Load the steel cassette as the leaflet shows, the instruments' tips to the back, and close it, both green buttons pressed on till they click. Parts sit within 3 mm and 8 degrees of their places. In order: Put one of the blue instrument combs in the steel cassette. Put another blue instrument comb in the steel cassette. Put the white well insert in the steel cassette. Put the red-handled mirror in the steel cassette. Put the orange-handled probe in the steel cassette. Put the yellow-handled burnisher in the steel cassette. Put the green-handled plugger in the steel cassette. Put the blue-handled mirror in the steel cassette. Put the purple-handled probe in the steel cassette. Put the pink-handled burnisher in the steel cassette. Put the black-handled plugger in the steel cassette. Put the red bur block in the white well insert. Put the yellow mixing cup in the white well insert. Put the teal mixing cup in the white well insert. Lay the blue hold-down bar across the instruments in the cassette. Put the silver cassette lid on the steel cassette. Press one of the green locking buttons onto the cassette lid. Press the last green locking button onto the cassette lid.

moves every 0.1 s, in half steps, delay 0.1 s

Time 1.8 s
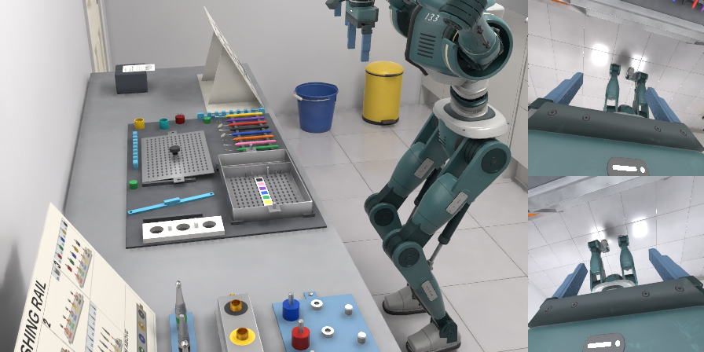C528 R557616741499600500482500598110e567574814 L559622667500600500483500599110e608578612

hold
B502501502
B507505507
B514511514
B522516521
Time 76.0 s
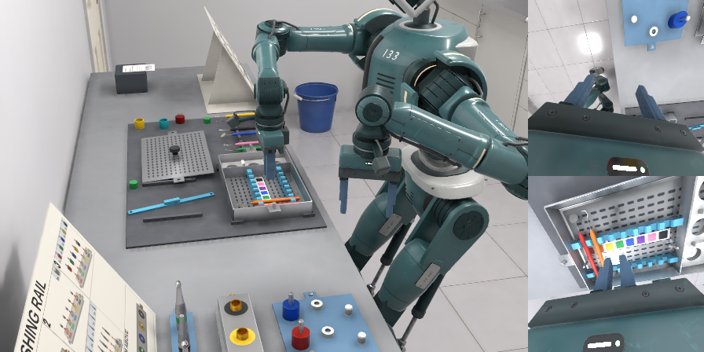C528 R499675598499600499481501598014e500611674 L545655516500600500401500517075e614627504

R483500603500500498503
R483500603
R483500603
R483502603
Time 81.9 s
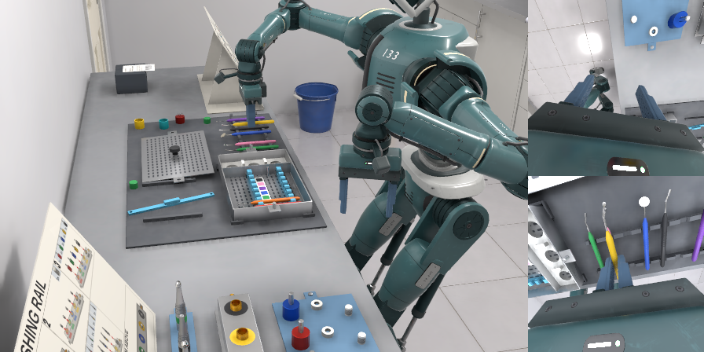C528 R486675671500600500481500598009e517611742 L545655516500600500401500517075e614626504

R519500393
R517502393
R517500393
R517500393
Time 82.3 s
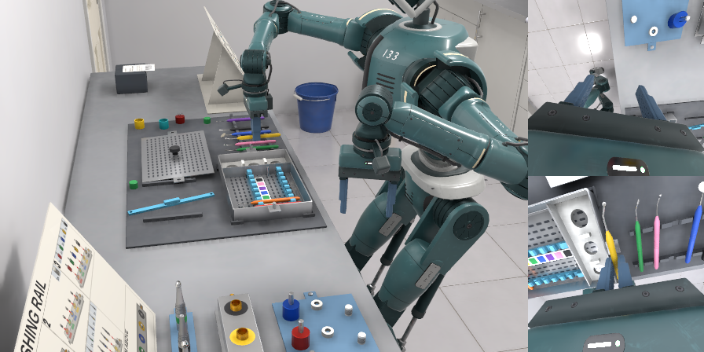C528 R490675648500600500481500598009e506609723 L545655516500600500401500517075e614627503

R517500393e473496403
R519500395e481494403
R519500395
R517500393
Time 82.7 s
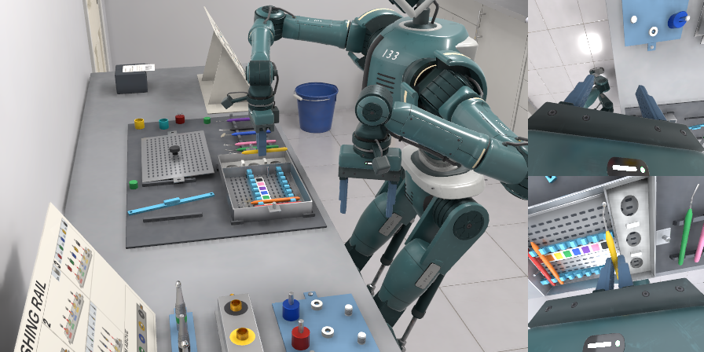C528 R495675624500600500481500598009e499609702 L545655516500600500401500517075e614627503

R517500393
R517504393
R517520403
R514534417
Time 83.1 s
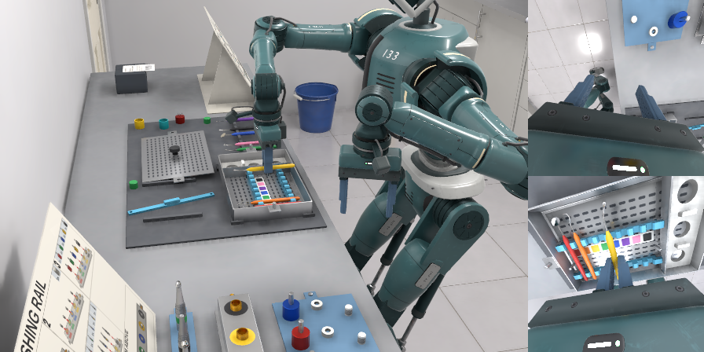C528 R499676601501600500481500598009e499611678 L545655516500600500401500517075e614627503

R508542450
R501540482
R498526500
hold
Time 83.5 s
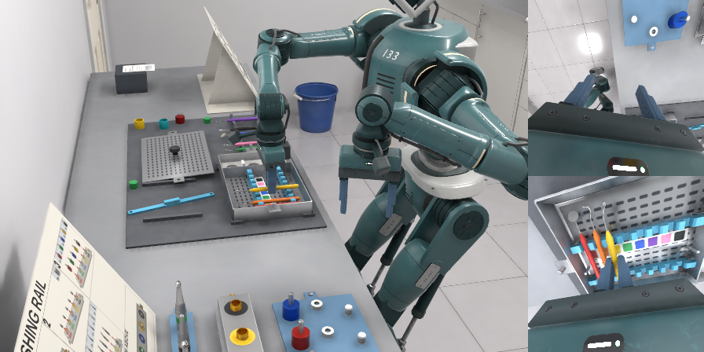C528 R500684592501600500481500598009e502616666 L545655516500600500401500517075e614627503

hold
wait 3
R500500502
hold
hold
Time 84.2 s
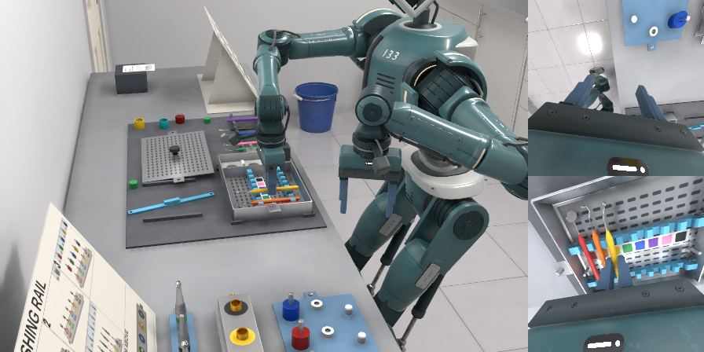C528 R500684592501600500481500598009e502617667 L545655516500600500401500517075e614627503

hold
R498510500
R496518500498502500500
R498522500
R498516500
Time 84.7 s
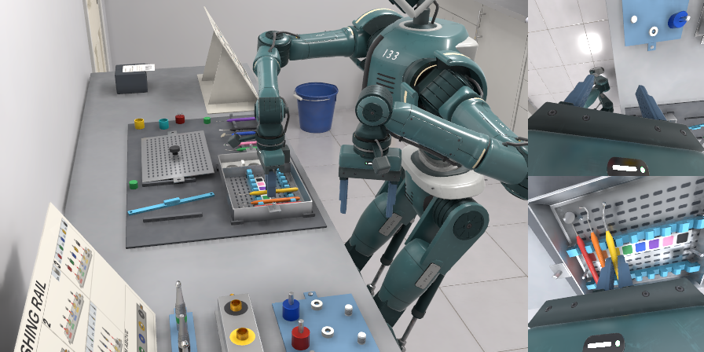C528 R500686592501600499481501598009e502618667 L545655516500600500401500517075e614627503

R500510500
hold
hold
hold
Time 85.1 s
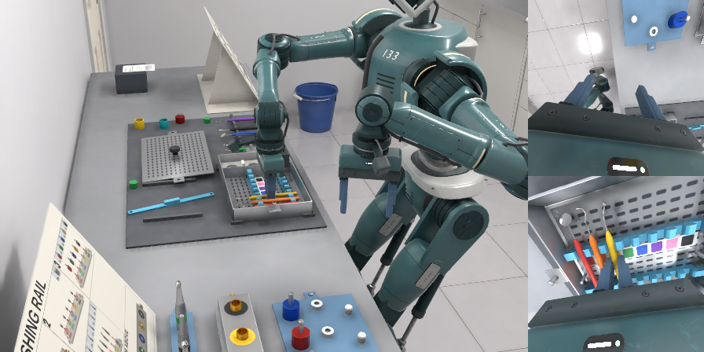C528 R500689592501600499482501598009e502619667 L545655516500600500401500517075e614627503

R500500500500500500505
hold
hold
hold
R500490500
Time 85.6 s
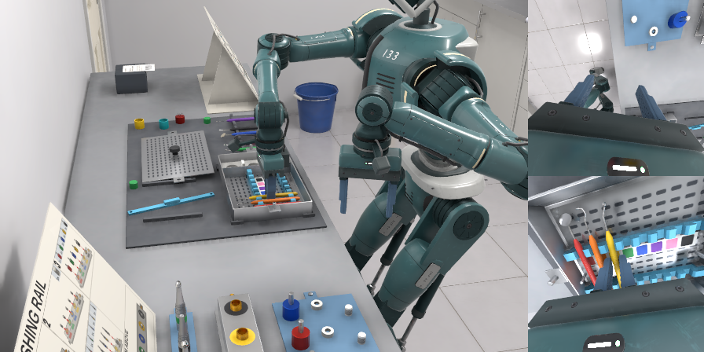C528 R500689592501600499482501598014e502619667 L545655516500600500401500517075e614627503

R500470500
R497452514
R494440538
R491446566500500500503
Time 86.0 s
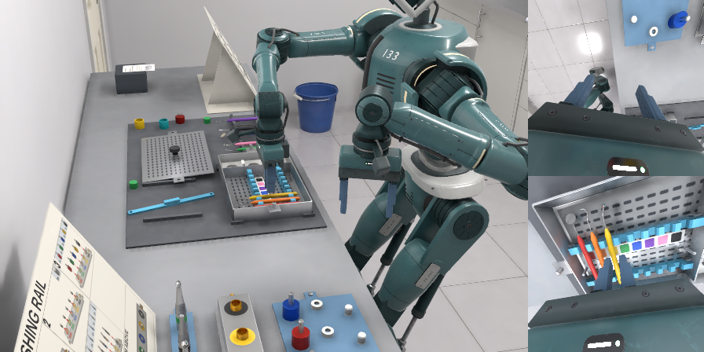C528 R499681595500600499482501598014e501616669 L545655516500600500401500517075e614627503

R488464584
R485484595502500500500e490480590
R485494599e495484592
R485498599e501492594
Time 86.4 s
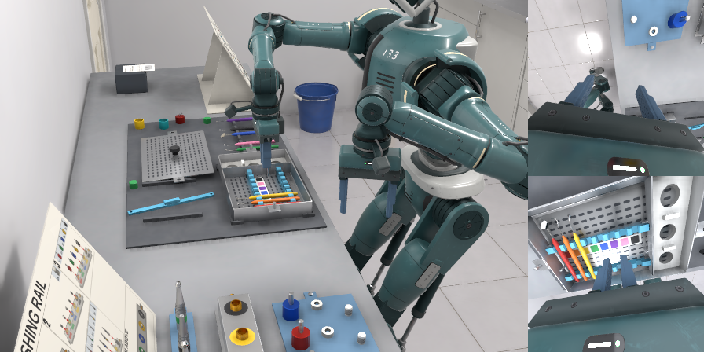C528 R496674613500600499482501598017e499610686 L545655516500600500401500517075e614626504

R485500599e507498594
R485500599e515494597
R485500599500500500503
R485500599
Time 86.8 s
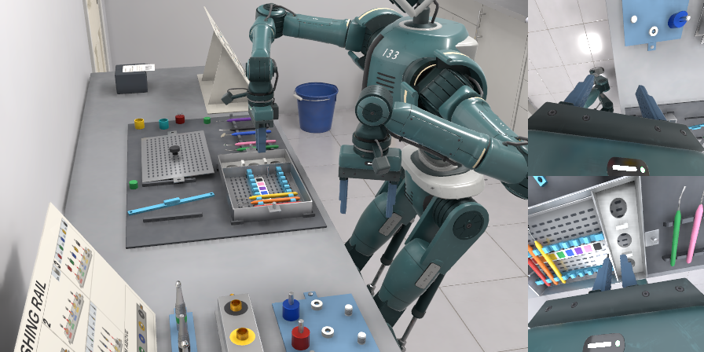C528 R493674635499600499482501598017e500608707 L545655516500600500401500517075e614626504

R485500599
R487508597502498500500
R488518589
R489528568
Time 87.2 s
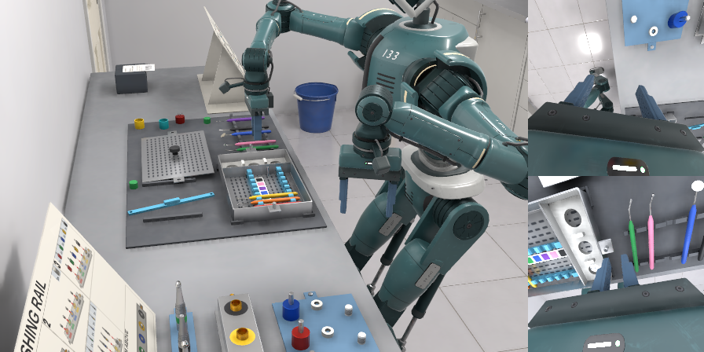C528 R490675656499600499481501598020e508610727 L545655516500600500401500517075e614627503

R494532536
R497526512
hold
hold
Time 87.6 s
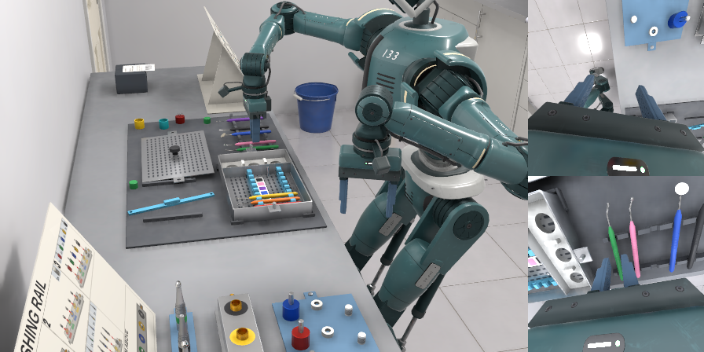C528 R488681664499600499481501598020e512613735 L545655516500600500401500517075e614627503

R500500500
hold
R500512500
R500530500500502498500
R500538500
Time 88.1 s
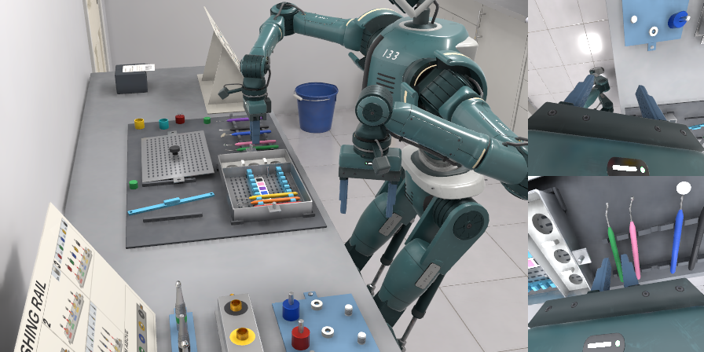C528 R489683664499600499481500598020e511614735 L545655516500600500401500517075e614627503

R500536500e496506496
R500524500e496502494
hold
hold
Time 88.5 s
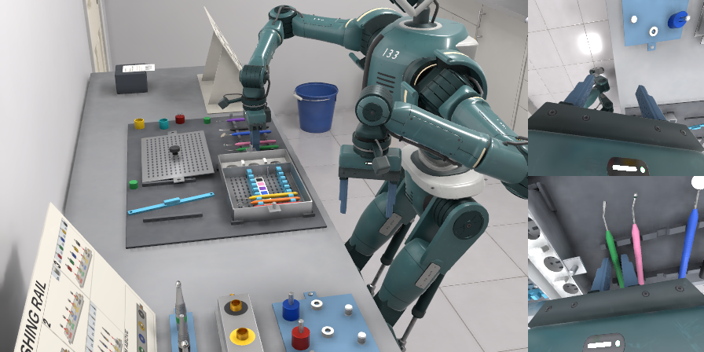C528 R488690664500600499482500598020e511616733 L545655516500600500401500517075e614626504

R500498500500500500488
hold
hold
hold
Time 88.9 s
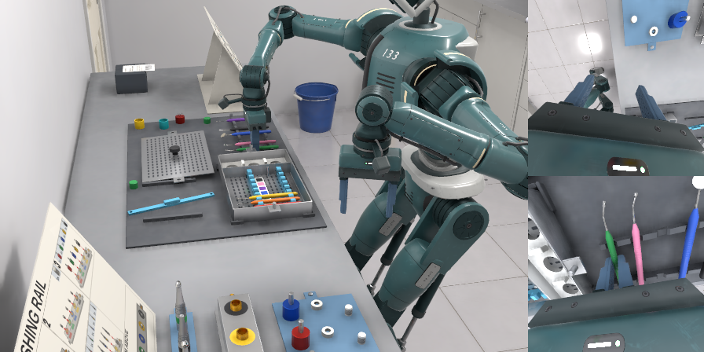C528 R488689664500600500482500598009e511616733 L545655516500600500401500517075e614627504

R500498500
R500482500500500500497
R500460498
R503440484
R506432466
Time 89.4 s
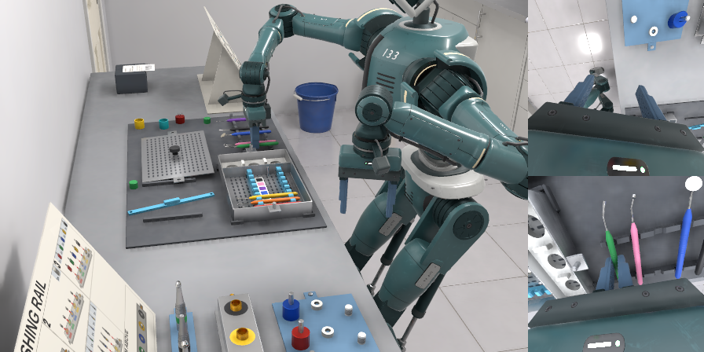C528 R488685664500600500482500598009e511614734 L545655516500600500401500517075e614627504

R509450436
R510476414
R513492403
R515498401e466492408
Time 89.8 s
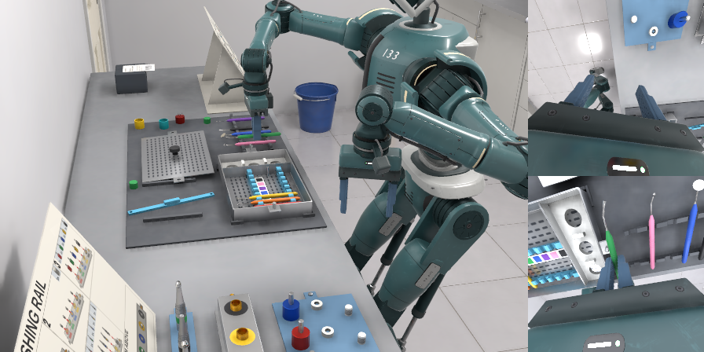C528 R490675651500600500481500598009e506610724 L545655516500600500401500517075e614626504

R515500399
R515502401
R515502403
R513500403
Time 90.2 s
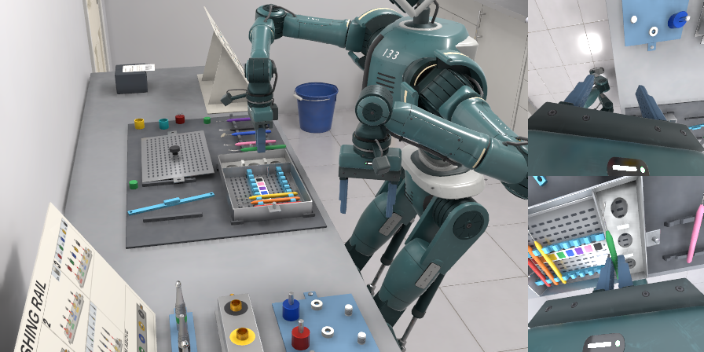C528 R494675629500600500482500598009e499609704 L545655516500600500401500517075e614626504

R513502401
R515506403
R512522412
R509536430
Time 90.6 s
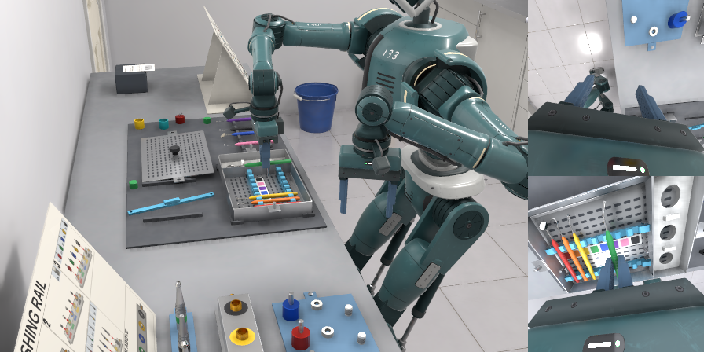C528 R497675608501600500482500598009e499611682 L545655516500600500401500517075e614626504

R506542460
R501536488
R500522500
hold
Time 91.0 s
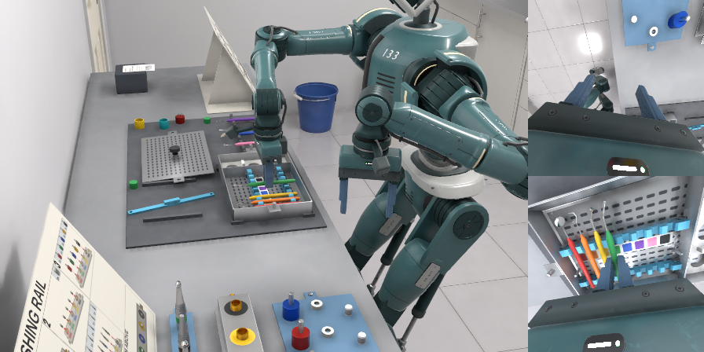C528 R498683598501600500482500598009e500616672 L545655516500600500401500517075e614626504

hold
hold
R500510502
R500520502500500502500
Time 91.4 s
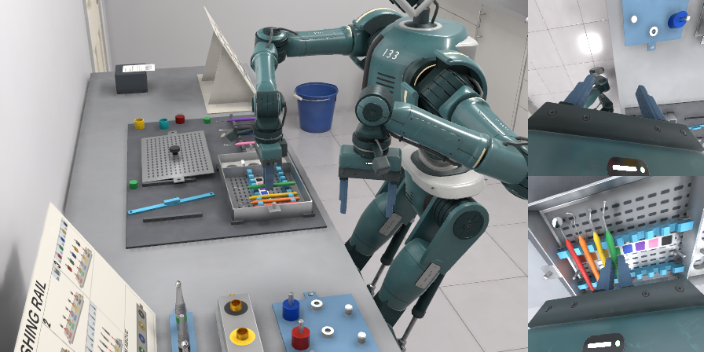C528 R498684598501600499482501598009e500617672 L545655516500600500401500517075e614626504

R500522502
R500516500
R500510500e498500498
Re500496498
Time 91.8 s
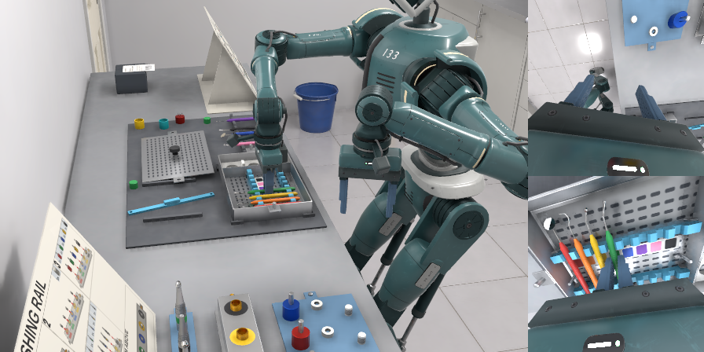C528 R498689598500600499482501598009e500618672 L545655516500600500401500517075e614626504

hold
hold
R500500500500500500505
hold
hold
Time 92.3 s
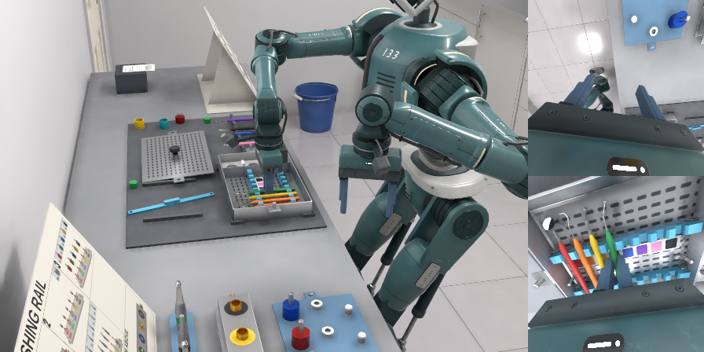C528 R499689598500600499482501598011e500618672 L545655516500600500401500517075e614626504

hold
R500496500
R500478500
R498456506
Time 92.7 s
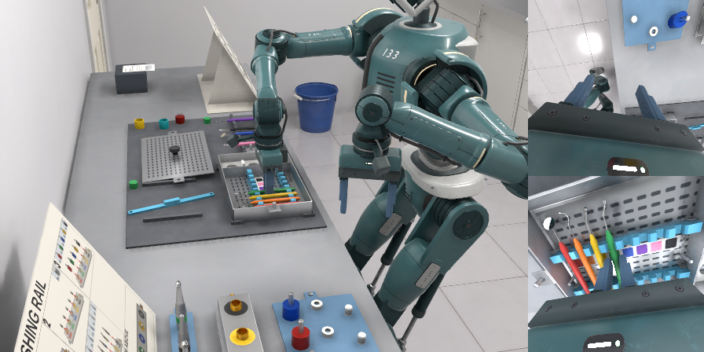C528 R499688598500600499482501598014e500618672 L545655516500600500401500517075e614626504

R494444534
R491444566500500500503
R485458591
R483478603
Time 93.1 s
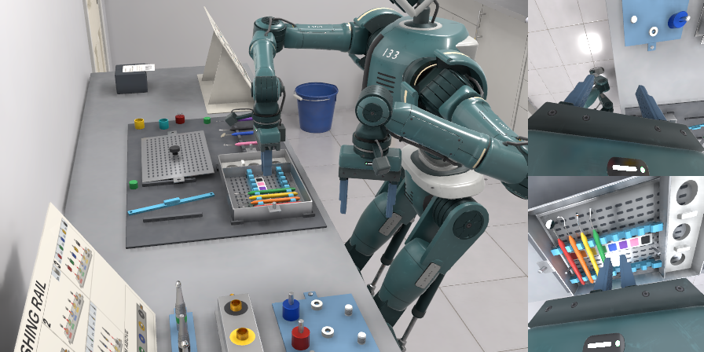C528 R497676608499600499482501598017e499612680 L545655516500600500401500517075e614626504

R483492609
R483498609
R485500609
R483500609e527492603
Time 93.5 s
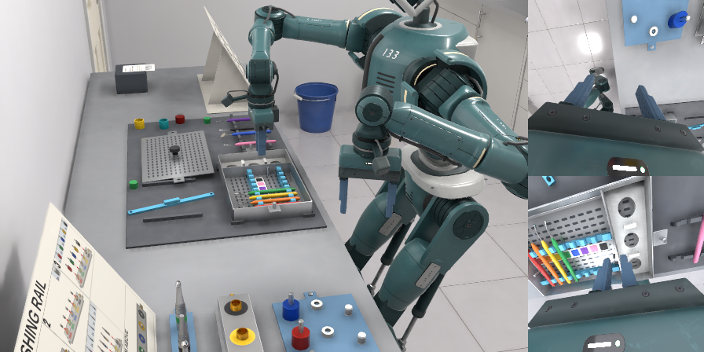C528 R493675632499600499482501598017e499609704 L545655516500600500401500517075e614626504

R483500609500500498503
R483500607
R483502607
R483502607502500500500
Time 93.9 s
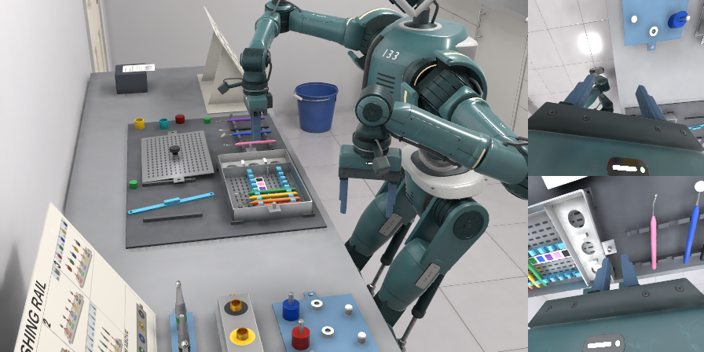C528 R489675656500600498482502598020e507609726 L545655516500600500401500517075e614627504

R483502607
R483502607
R483510603e559508565
R485520593e553508553
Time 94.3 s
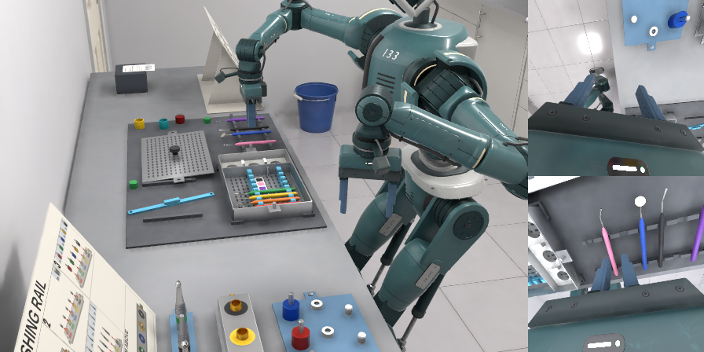C528 R485675679500600499482501598020e519612744 L545655516500600500401500517075e614627504

R491530564e534512532
R494534532e515512515
R497522512
R500508502
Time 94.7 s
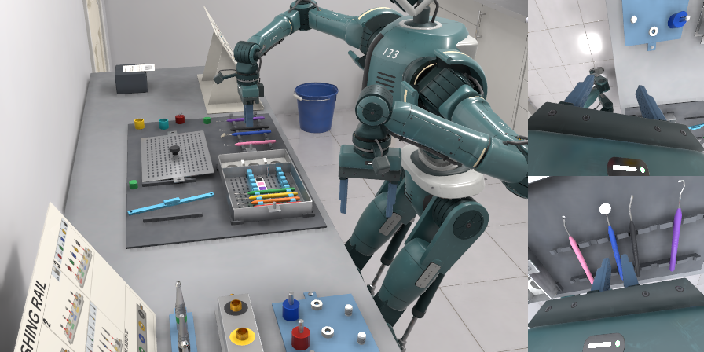C528 R483681691500600499482501598020e527614752 L545655516500600500401500517075e614626504

hold
hold
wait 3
R498500498
hold
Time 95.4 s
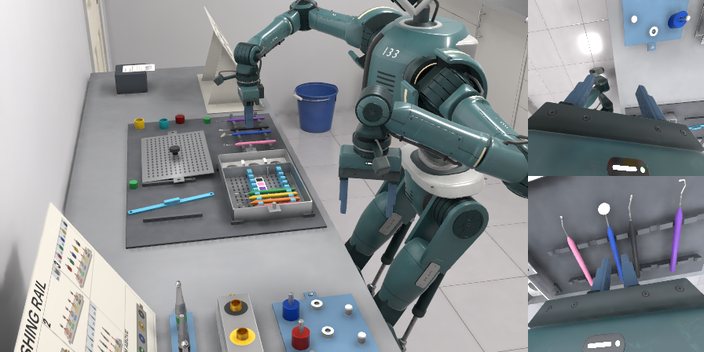C528 R483682691500600499482501598020e527614752 L545655516500600500401500517075e614626504

hold
hold
R500518500
R502536502
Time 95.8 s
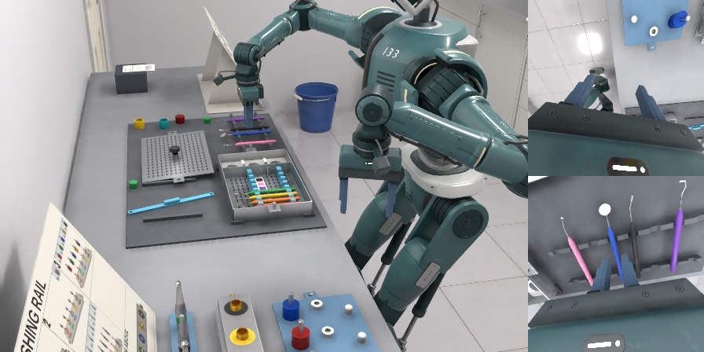C528 R483682691499600499482501598020e527614752 L545655516500600500401500517075e614626504

R502538502
R500528500
R500514500
R500504500
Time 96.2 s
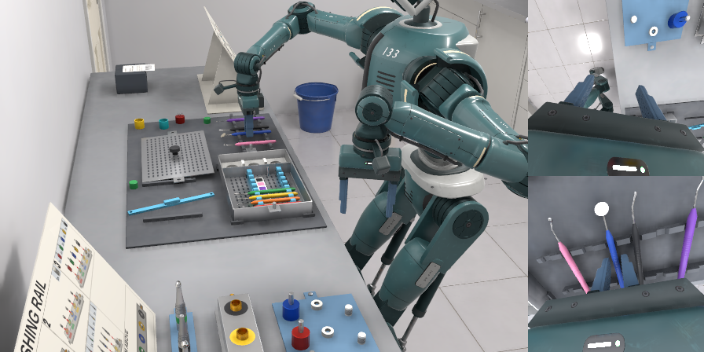C528 R483689691500600499482501598020e526617751 L545655516500600500401500517075e614626504

hold
R500500500500500500488
hold
hold
hold
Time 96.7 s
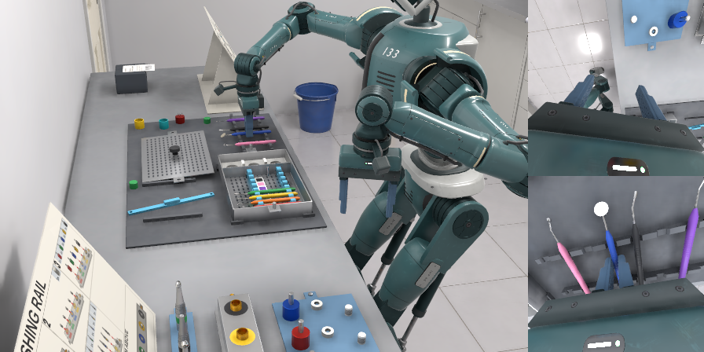C528 R483689691500600499482501598009e526617751 L545655516500600500401500517075e614626504

R500496500
R500478500500500500497
R500456494
R506442468
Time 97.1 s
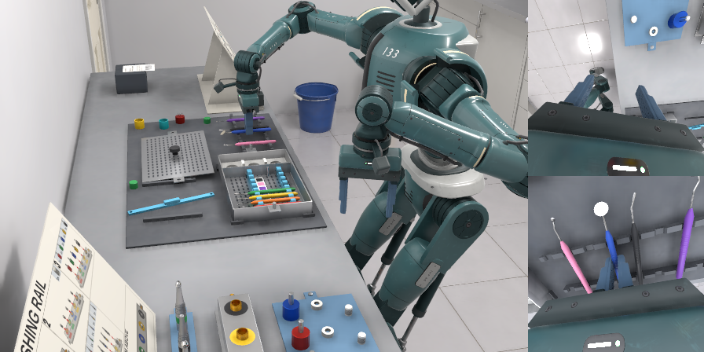C528 R483686691500600499482501598009e526616751 L545655516500600500401500517075e614626504

R509440438e469470470
R514454415
R517474401
R517490395
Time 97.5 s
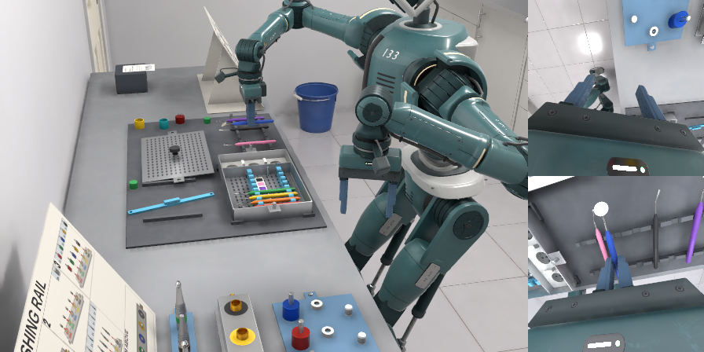C528 R486675677500600500482500598009e521611746 L545655516500600500401500517075e614626504

R517496393
R517498393
R517500393e452490408
R517502393
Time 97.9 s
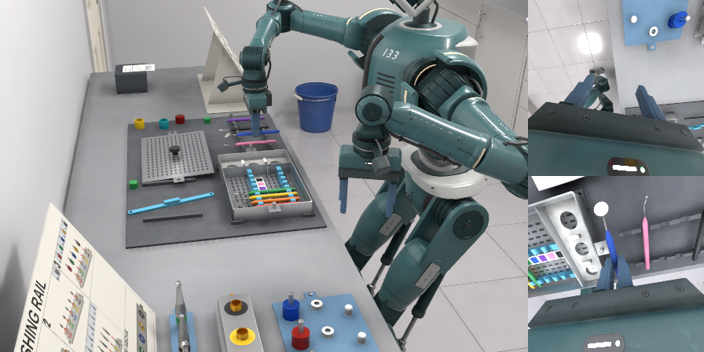C528 R490674653500600500482500598009e508610729 L545655516500600500401500517075e614626504

R515500395
R517500395
R517500395
R517500395
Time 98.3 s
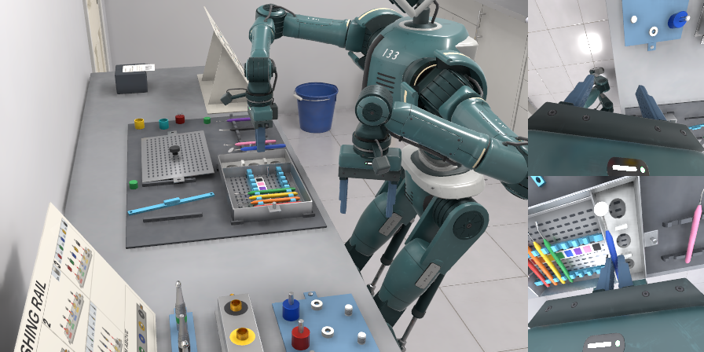C528 R494674630500600500482500598009e500609707 L545655516500600500401500517075e614626504

R515504395
R515520403e501510404
R512534416
R506540452
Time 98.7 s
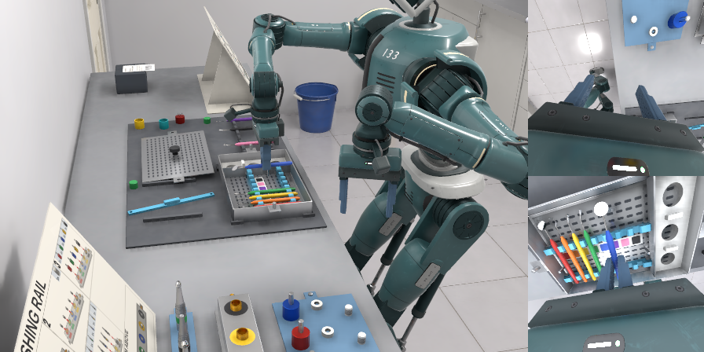C528 R497677608501600500482500598009e499611685 L545655516500600500401500517075e614626504

R503540484
R500526500
hold
hold
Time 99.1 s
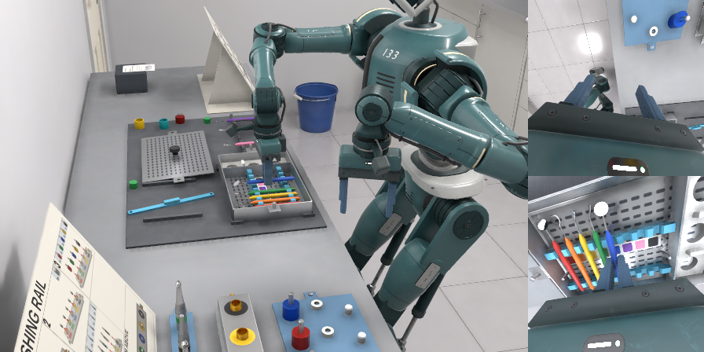C528 R498684604500600499482501598009e499615678 L545655516500600500401500517075e614626504

hold
R496510502
R496520502
R498522502500498500500
R500518500
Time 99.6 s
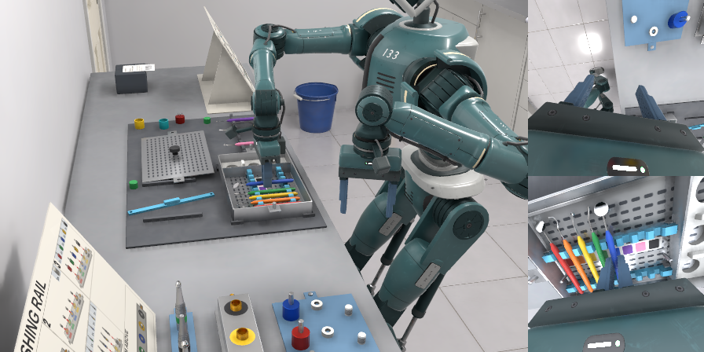C528 R497686604500600499482501598009e499616678 L545655516500600500401500517075e614626504

R500512500
hold
hold
R500500500500500500505
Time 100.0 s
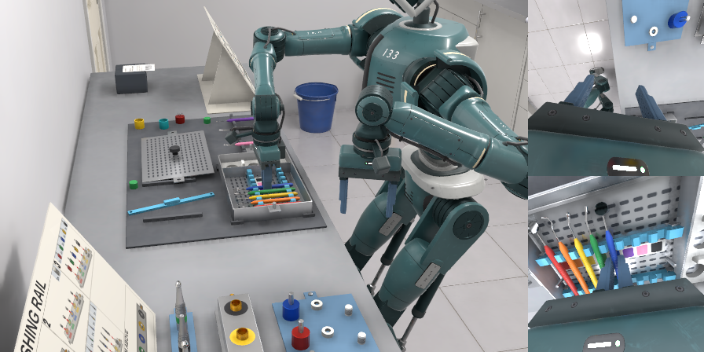C528 R497689604500600499481501598009e499618678 L545655516500600500401500517075e614626504

hold
hold
hold
R500496500
R500478500
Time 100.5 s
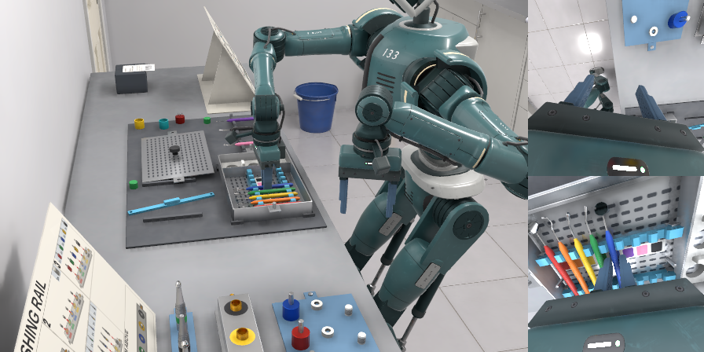C528 R497689604500600499481501598014e499618678 L545655516500600500401500517075e614626504

R500456506
R494444534
R489442564
R486458589
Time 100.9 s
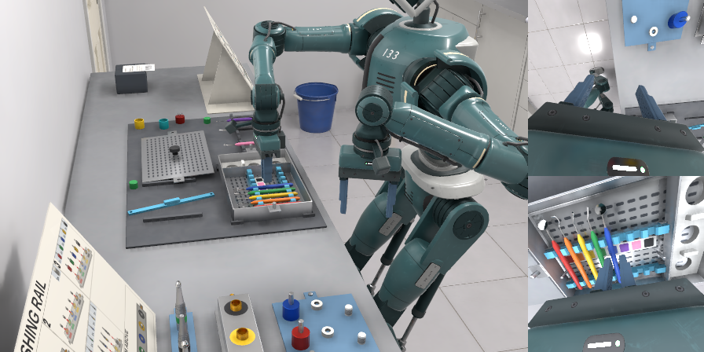C528 R497681607500600499481501598014e499613682 L545655515500600500401500517075e614626504

R485478601500500500503
R483492605
R483498607
R483500605e525492599
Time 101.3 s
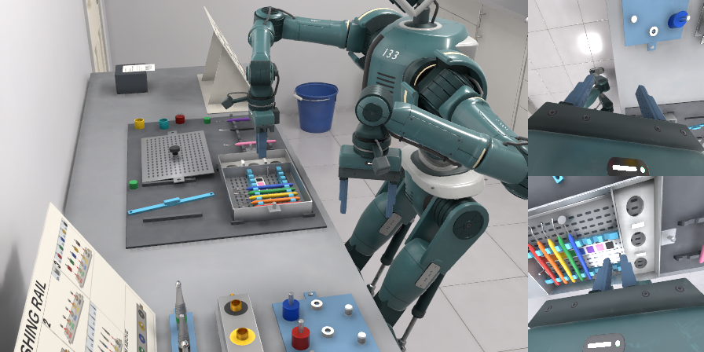C528 R493674628499600499481501598017e499609703 L545655516500600500401500517075e614626504

R483500607
R483500605502502500500
R483500607
R483500609
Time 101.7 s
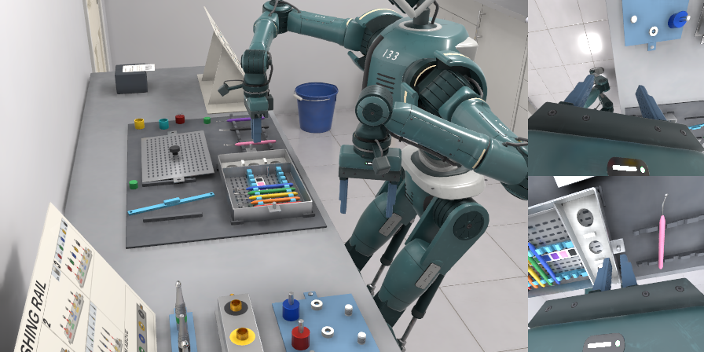C528 R489674651499600499481501598017e506609725 L545655516500600500401500517075e614627503

R483500607500500500503
R483500605e558506575
R483500605e559504565
R483500605e559504557
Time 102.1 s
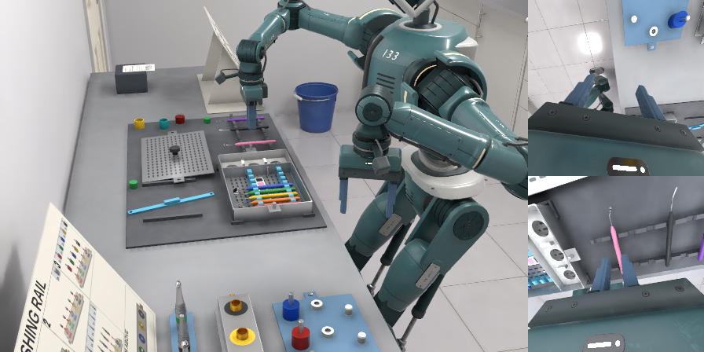C528 R486674675499600499481501598020e518611743 L545655516500600500401500517075e614627504

R483502607
R483500605
R483504605
R483512601
